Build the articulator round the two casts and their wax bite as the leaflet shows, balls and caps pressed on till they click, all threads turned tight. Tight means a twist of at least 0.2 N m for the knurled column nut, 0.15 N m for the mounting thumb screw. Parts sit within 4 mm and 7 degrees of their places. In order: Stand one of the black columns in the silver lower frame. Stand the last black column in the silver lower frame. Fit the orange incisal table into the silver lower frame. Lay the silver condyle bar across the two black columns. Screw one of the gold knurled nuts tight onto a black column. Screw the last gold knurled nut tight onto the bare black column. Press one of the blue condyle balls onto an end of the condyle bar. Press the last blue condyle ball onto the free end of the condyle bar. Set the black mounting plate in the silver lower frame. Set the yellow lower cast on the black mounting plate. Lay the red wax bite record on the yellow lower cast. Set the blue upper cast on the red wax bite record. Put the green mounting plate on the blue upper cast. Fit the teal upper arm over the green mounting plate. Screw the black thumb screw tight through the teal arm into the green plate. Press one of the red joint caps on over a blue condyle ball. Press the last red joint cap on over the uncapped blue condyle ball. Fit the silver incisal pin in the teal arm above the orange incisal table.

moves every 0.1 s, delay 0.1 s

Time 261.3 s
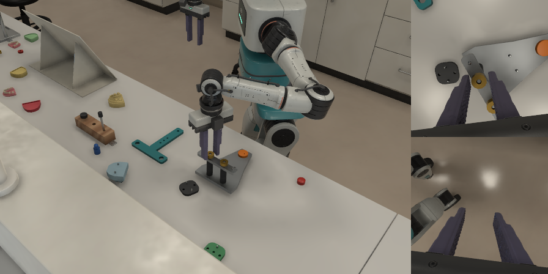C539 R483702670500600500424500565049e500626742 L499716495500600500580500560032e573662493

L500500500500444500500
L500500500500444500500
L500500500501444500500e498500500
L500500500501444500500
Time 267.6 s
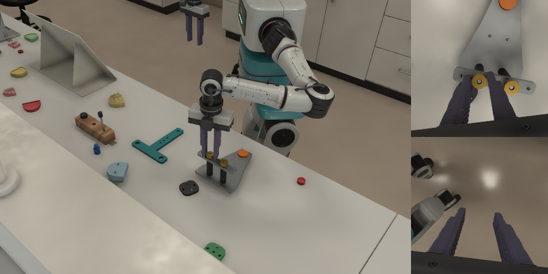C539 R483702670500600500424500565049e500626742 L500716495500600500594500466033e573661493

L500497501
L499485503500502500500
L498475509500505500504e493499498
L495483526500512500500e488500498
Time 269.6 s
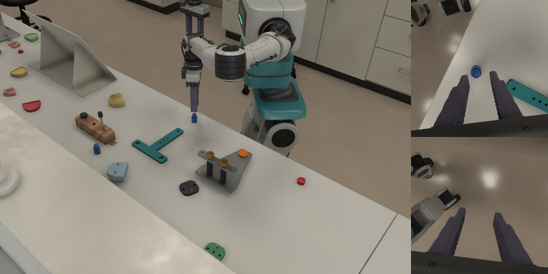C539 R483702670500600500424500565049e500627742 L485725574500600499492499400036e512640506

hold
L499500500
hold
hold
hold
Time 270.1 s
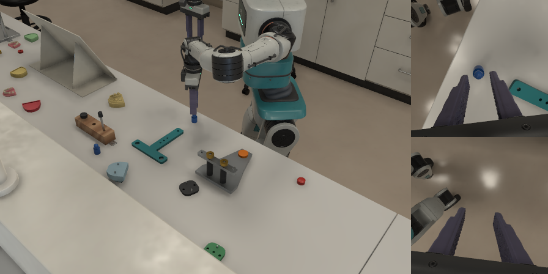C539 R483702670500600500424500565049e500627742 L484728575500600499491499400036e510642507

hold
L499500499
hold
L500500500
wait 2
L501507501501500500500
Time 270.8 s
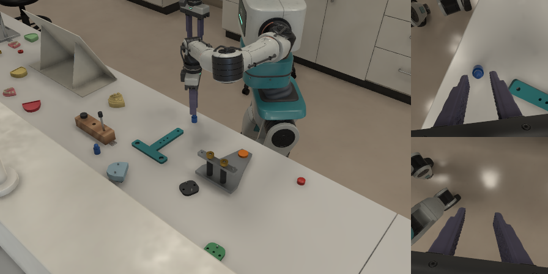C539 R483702670500600500424500565049e500627742 L484728575500600500491500400036e510642507

L501514502
L501516502
L501514501
L500508500500500501500
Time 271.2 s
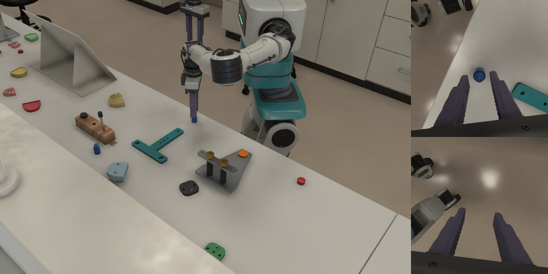C539 R483702670500600500424500565049e500627742 L484733576501600500491500400036e509644508

hold
L500500500
L500500500500500500464
hold
hold
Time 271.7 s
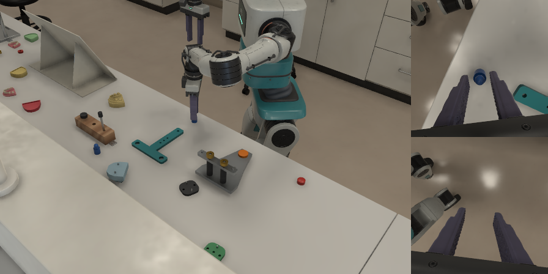C539 R483702670500600500424500565049e500627742 L484735576500600500491500400036e509645508

hold
hold
hold
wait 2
L501486498
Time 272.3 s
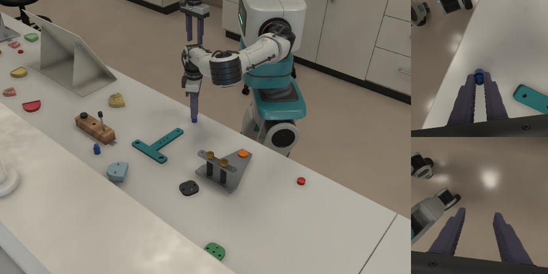C539 R483702670500600500424500565049e500627742 L484735576500600500491500400014e509645508

L502471493500498500500
L507469480500492500500e527488484
L512474466500486499500e541493477
L514478459500483499500
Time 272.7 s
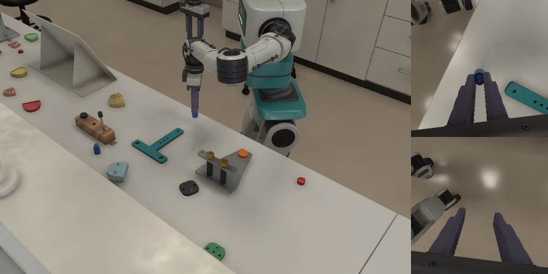C539 R483702670500600500424500565049e500627742 L486725571499600500496500400014e516642504

L515480456499483499500
L515481456499483499500
L515481456499482500500
L515482455499482500500
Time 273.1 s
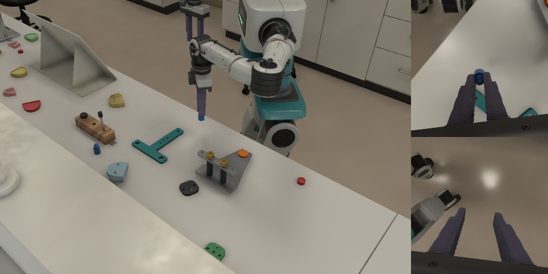C539 R483702670500600500424500565049e500627742 L492716552500600501522501402014e540645493

L515484454499482499500
L515486454499482499500
L516487454499482499500
L516488453499481499500
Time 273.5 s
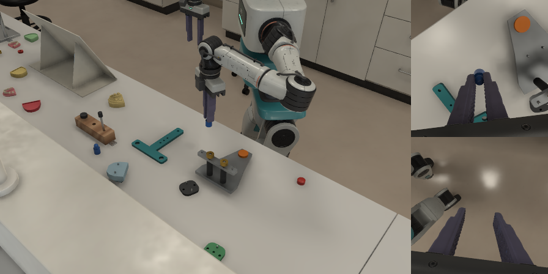C539 R483702670500600500424500565049e500627742 L499708533499600501548501412014e561655491

L515490452499481499500e526518506
L515492451499481499500e525512506
L516494451498481499500e524502506
L517495452498481499500e525495506
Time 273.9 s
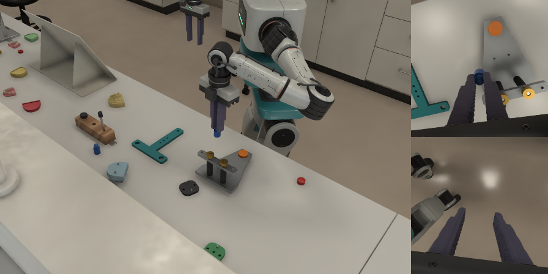C539 R483702670500600500424500565049e500626742 L506704512499600502571501430014e575662494

L516495451499481500500e523489506
L516496451499481500500e518486505
L514497454499482499500e515485504
L510506467499487499500e511484503
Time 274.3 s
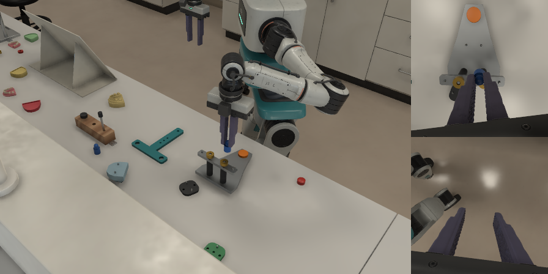C539 R483702670500600500424500565049e500627742 L514702491500600501588501453014e585659496

L505516482499493500500e511489504
L502515492e508495503
L500508498
L500504500
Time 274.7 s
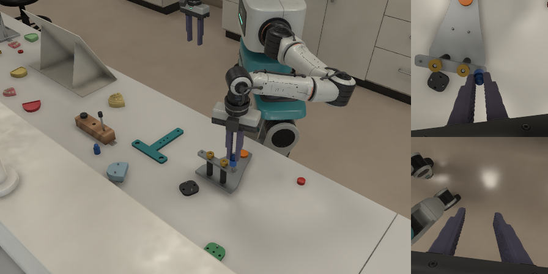C539 R483702670500600500424500565049e500627742 L517706481500600501594500465014e588654498

hold
hold
hold
L500501500
L500503499499500500500
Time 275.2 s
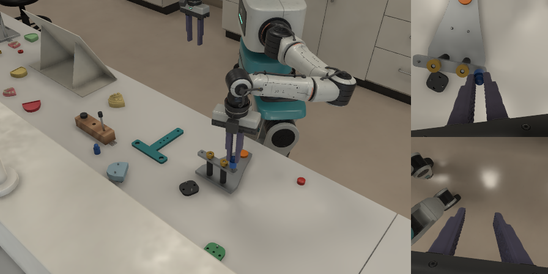C539 R483702670500600500424500565049e500627742 L517707481500600500594500465014e588654498

L500504499
L500505500
L500505500
L500505500
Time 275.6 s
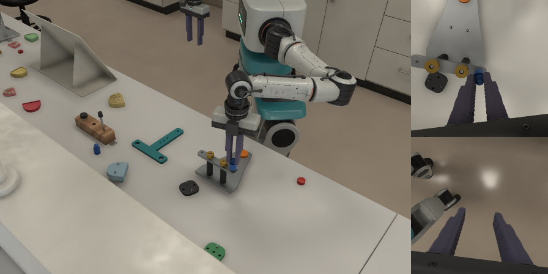C539 R483702670500600500424500565049e500627742 L517709481500600499594500465014e589653498

L500505500
L500505500
L500506500
L500508500
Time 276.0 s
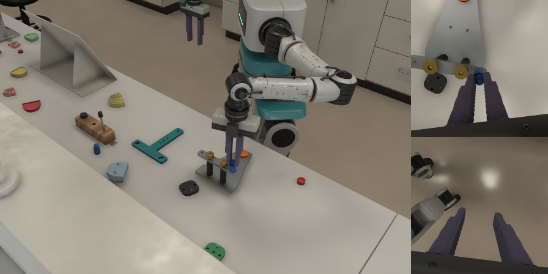C539 R483702670500600500424500565049e500627742 L517710481500600499594500465014e589653498

L500510500
L500512500
L500514500
L500516500
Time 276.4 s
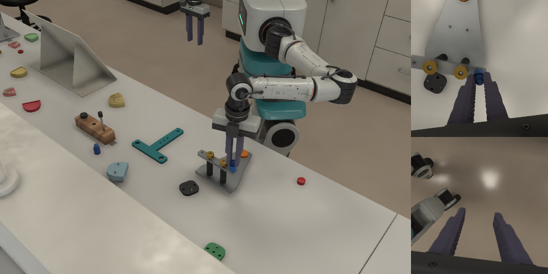C539 R483702670500600500424500565049e500627742 L517711481499600498594500465015e589653498

hold
L500513500
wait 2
L500508500
L500504500
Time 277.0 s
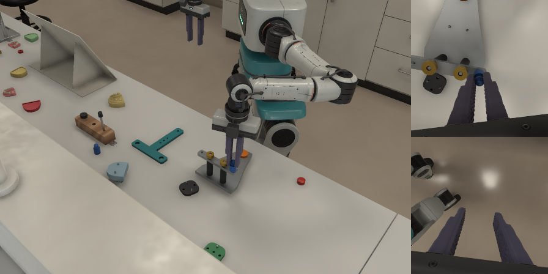C539 R483702670500600500424500565049e500627742 L517712481499600499594500465014e590653498

L500500500
L500498500
hold
hold
L500500500
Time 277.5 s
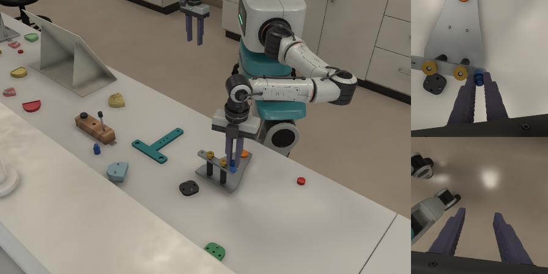C539 R483702670500600500424500565049e500627742 L517712481500600499594500465014e590653498

hold
hold
hold
L500500500500500500514
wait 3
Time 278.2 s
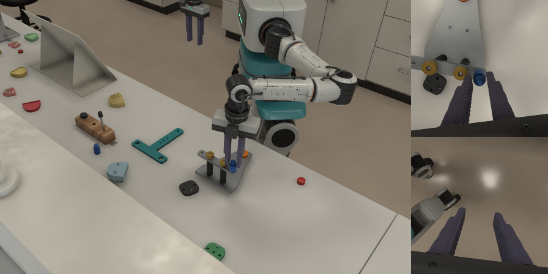C539 R483702670500600500424500565049e500627742 L517712481500600499594500465029e590653498

L500494500
L498479501
L489472501
L471480502
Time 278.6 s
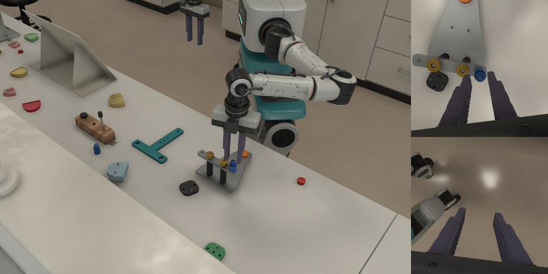C539 R483702670500600500424500565049e500627742 L516705481500600499594500465028e589653498

L456491503
L450499503
L450502503
L450502504
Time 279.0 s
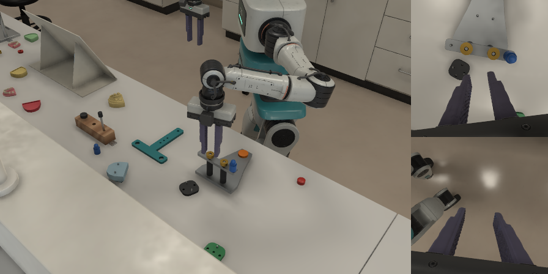C539 R483702670500600500424500565049e500627742 L499702482500600500594500465028e572652492

L453502504
L461502502
L474501501
L488500501500500501500
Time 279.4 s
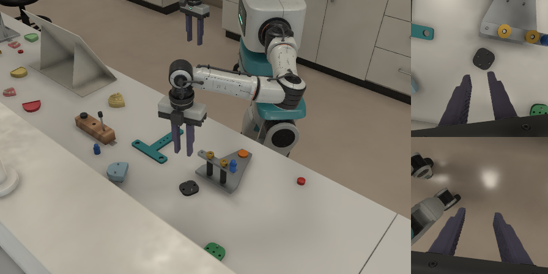C539 R483702670500600500424500565049e500627742 L478703484501600500594499465028e552652491

hold
hold
hold
hold
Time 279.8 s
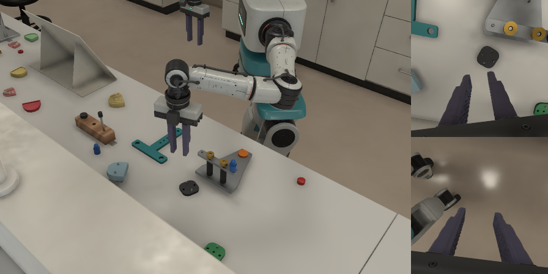C539 R483702670500600500424500565049e500627742 L476703484500600500594500465028e549652491

B501500498
B506500491
B513500481
B520499469
L497501501 B527499458
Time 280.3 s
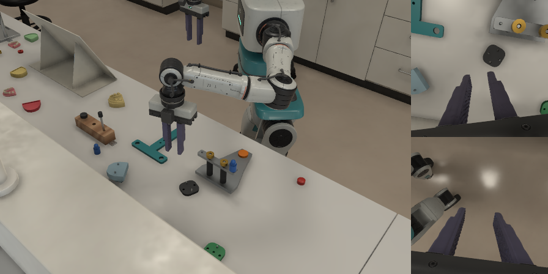C539 R482702672500600500426500567049e501627744 L470702486499600500593501462028e543652492

B534499449
R500500501 B539498441
B543497435
B546497430
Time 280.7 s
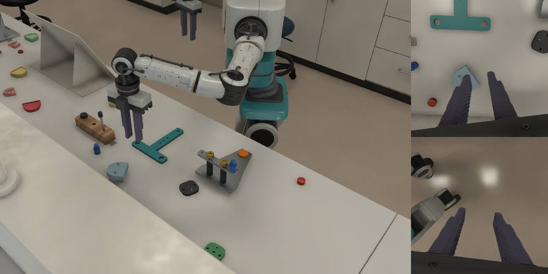C539 R475702684500600500437500578049e505627753 L434703503500600500586500449028e507652497

L499499501 B549497426
L499500501 B550496424
R500501501 B550496424
B548497426
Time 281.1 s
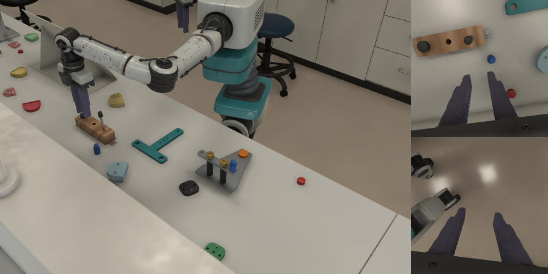C539 R468702705500600500457500590049e513627765 L387703538500600500572500430028e457652515

B545497429
B542497435
B538498442
R500500500 L501499499 B533499450
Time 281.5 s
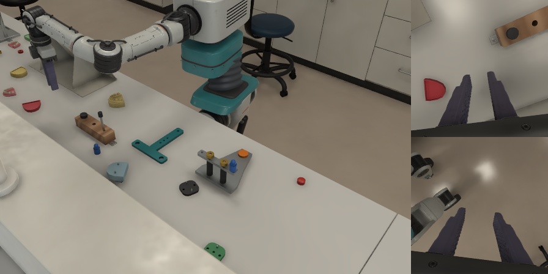C539 R467702726500600500477500597049e523627774 L351703580500600500555500416028e414652543

B526499459
R500499499 B520499470
L501500499 B513499481
L500500498 B505500492
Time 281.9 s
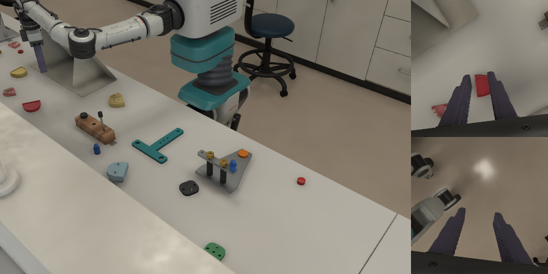C539 R467702738500600500490500600049e530627779 L334703609500600500543500410028e392652564

R500500499 L501500497
hold
hold
hold
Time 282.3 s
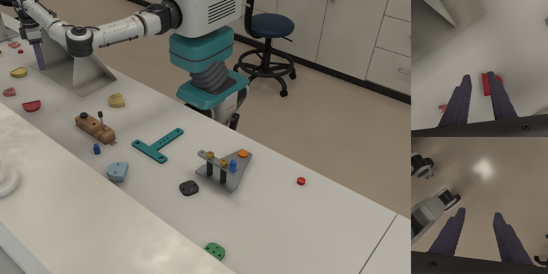C539 R468702739500600500492500600049e531627779 L333703611500600500542500409028e390652565

R500500500
L500500500
hold
hold
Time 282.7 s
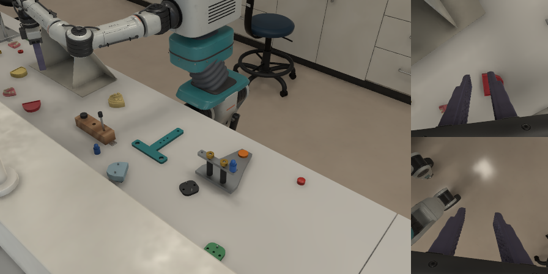C539 R468702739500600500492500600049e531627779 L332703611500600500542500409028e390652565

L496507497500488500540
L491515493500474500540
L487521491500466500540
L485523490500461500540
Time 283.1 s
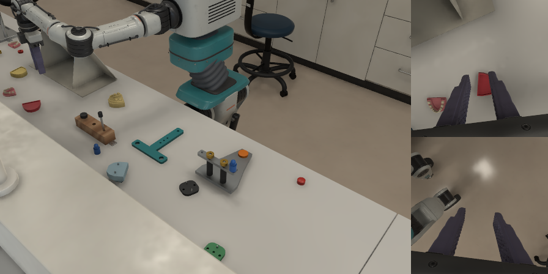C539 R468702739500600500492500600049e531627779 L330707609500600500564500423043e390653566

L485524490500459500537
L485524490500459500500
L484524489500458500500
L484524489500458500500
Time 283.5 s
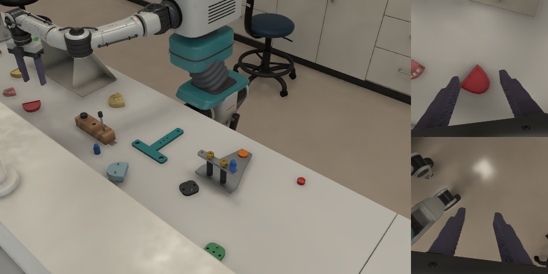C539 R468702739500600500492500600049e531627779 L323718605500600500597500476068e388654567

L485525490500459500500
L486525491499462501500
L490526494499474501500
L495524497500488500500
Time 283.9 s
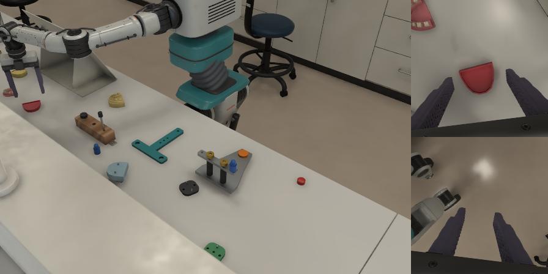C539 R468702739500600500492500600049e531627779 L317729601500600500594500534091e386657571

L499515499500496500500
hold
hold
hold
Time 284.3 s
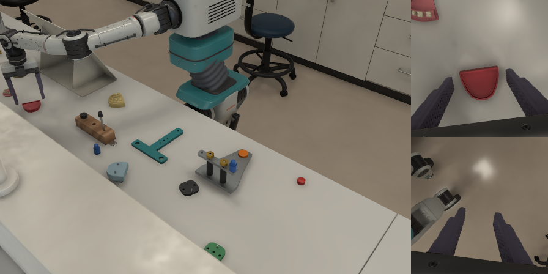C539 R468702739500600500492500600049e531627779 L316735600500600500591500541091e385659572

hold
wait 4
L500506500
L500513500
L500515500
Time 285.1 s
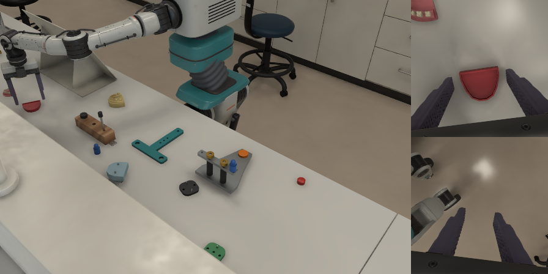C539 R468702739500600500492500600049e531627779 L316736600500600500592500540091e385659572

L500511500501500501500
L500506500
L500502500
hold
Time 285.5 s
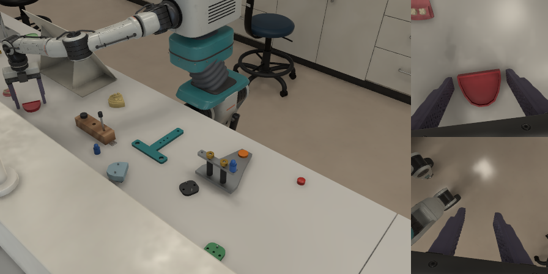C539 R468702739500600500492500600049e531627779 L316740600500600500592500540091e385660572

L500500500500500500497
hold
hold
hold
L500500500500500500497
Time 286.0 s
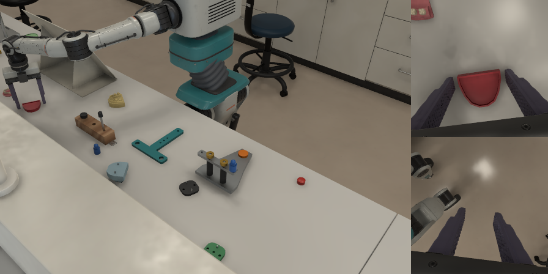C539 R468702739500600500492500600049e531627779 L316741600500600500592500540088e385660572

hold
L500500500500500500497
hold
L500500501500500500497
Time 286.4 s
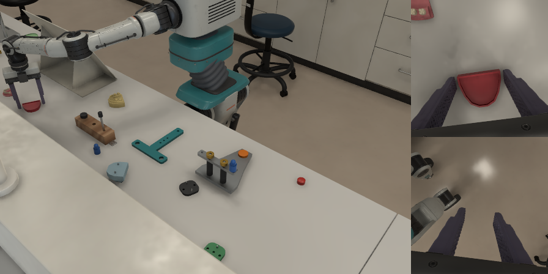C539 R468702739500600500492500600049e531627779 L316741600500600500592500540082e385660572

Le498495501
L500500500500500500497
hold
L500500500500500500497
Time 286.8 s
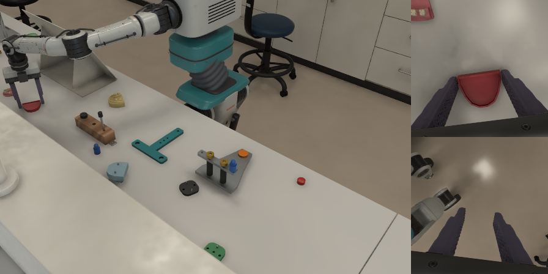C539 R468702739500600500492500600049e531627779 L316740600500600500591500540076e385659573

L500500500
L500500500500500500497
hold
L500500500500500500497
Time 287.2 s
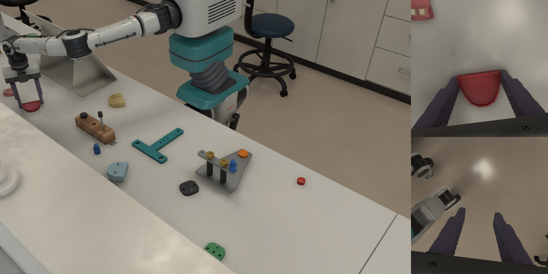C539 R468702739500600500492500600049e531627779 L316741600499600500591500540071e385659572

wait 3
L500483500
L500465500
L500454500
L500449500
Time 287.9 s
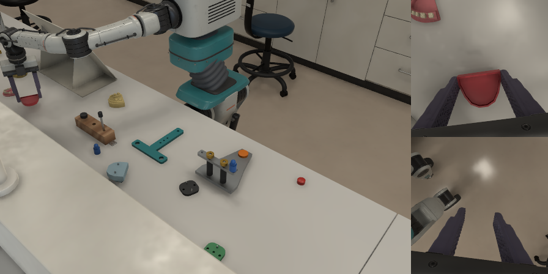C539 R468702739500600500492500600049e531627779 L316730600499600500592500540071e386657571

L500447500
L500447500
L500447500
L500448500
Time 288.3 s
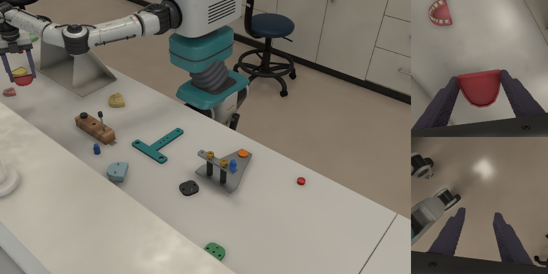C539 R468702739500600500492500600049e531627779 L316707600499600501591500540071e385653572

L500448500
L501449501
L502455502e494476513
L503462503e500468507
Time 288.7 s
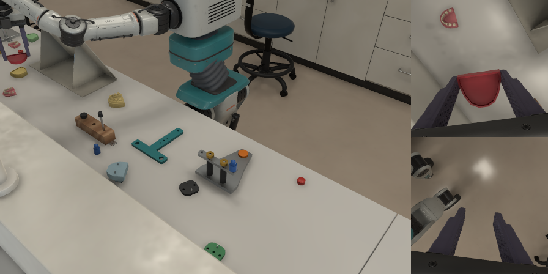C539 R468702739500600500492500600049e531627779 L316684600499600501592500540071e382648577

L506465504e504467503
L516467512e508470497
L527471520e513474490
L536483525e514484485
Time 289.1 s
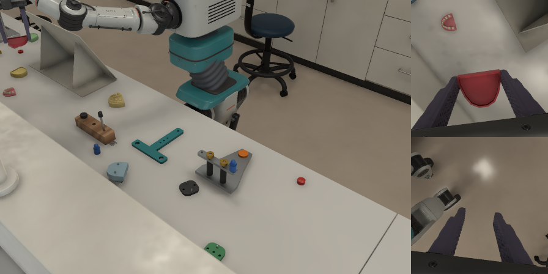C539 R468702739500600500492500600049e531627779 L322668605499600500591500540071e384635578

L542495529e512496483
L544502531500500499500e509502486
L544503531e506503490
L544503532e503503494
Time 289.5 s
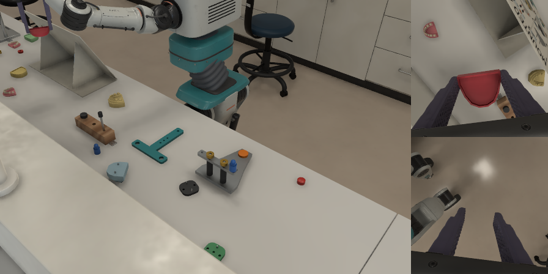C539 R468702739500600500492500600049e531627779 L340666617499600500591501540071e389631572

L544503532e501501498
L544504532e501498500
L544503532
L544503532
